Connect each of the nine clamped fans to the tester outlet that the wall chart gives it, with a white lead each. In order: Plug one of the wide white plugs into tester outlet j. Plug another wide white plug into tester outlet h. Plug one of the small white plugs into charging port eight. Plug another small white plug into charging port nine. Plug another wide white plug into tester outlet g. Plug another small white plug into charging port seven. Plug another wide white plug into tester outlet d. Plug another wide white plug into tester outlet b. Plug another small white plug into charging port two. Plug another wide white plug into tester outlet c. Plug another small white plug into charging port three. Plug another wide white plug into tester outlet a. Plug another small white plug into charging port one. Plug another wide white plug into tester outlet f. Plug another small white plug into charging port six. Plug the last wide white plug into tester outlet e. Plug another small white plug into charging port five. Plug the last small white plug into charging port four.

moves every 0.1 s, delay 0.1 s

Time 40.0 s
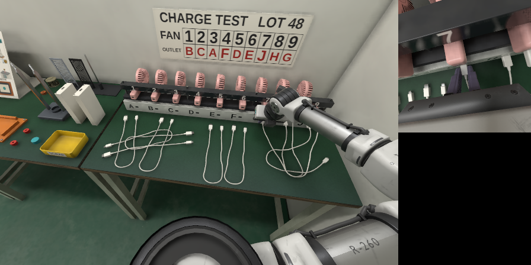C549 R568632385507586551599501485015e587565269

hold
hold
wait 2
R499489494e500490493
R499477486e500482486
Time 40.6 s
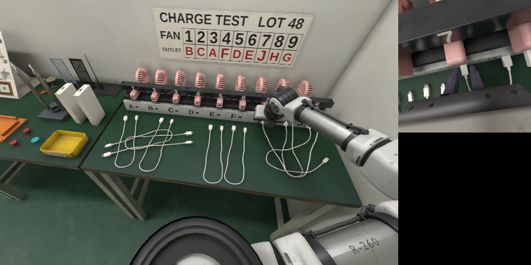C549 R568632384507586551599501485025e587565269

R503467476500503500500e500477476
R510464467499507500496e500476466
R524471460499514500500e499477460
R537483455500521501500e497480457
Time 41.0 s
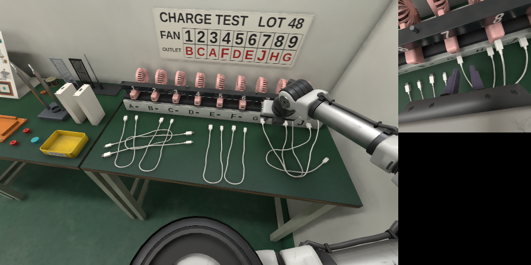C549 R569620375510586551598501480025e587556260

R546497454500525501500
R549506455499527500500
R551509456499528500500e496495471
R550510456499528500500e496496473
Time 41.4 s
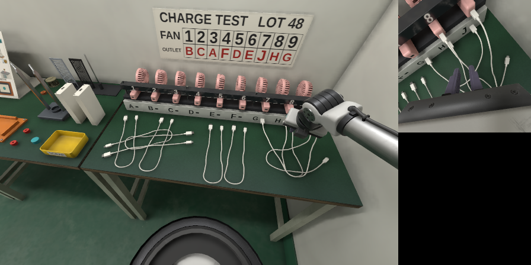C549 R590617354527586543583502444021e586551242

R547512459499525500500e497500479
R541514466499522500500e499504485
R529518478500515500500e500505493
R517518489500508500500e502508498
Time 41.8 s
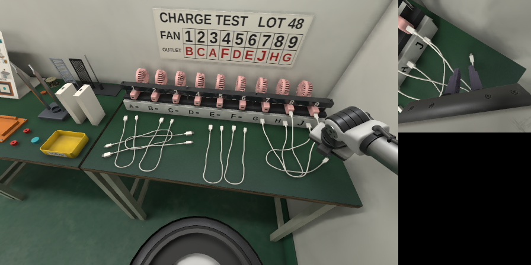C549 R608623338540587530558501419021e584551233

R508514496e502507501
R503508500
R500504501
hold
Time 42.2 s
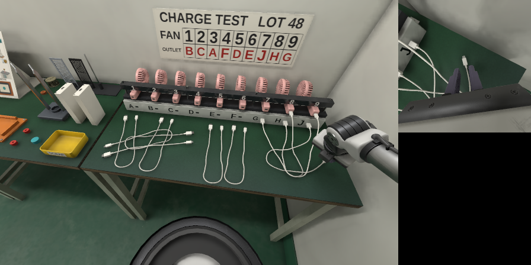C549 R612628336541587528555502416021e585553233

hold
R500500500
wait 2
R506506503500499500500
R511512506500497500500
R512519508500497500500
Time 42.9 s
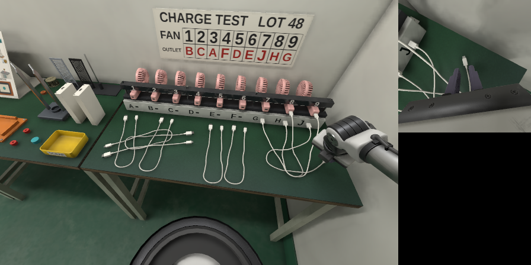C549 R612629337541587529555501417021e586554233

R511521506500497499500
R507519504
R503513502e502506503
R500507501e501502503
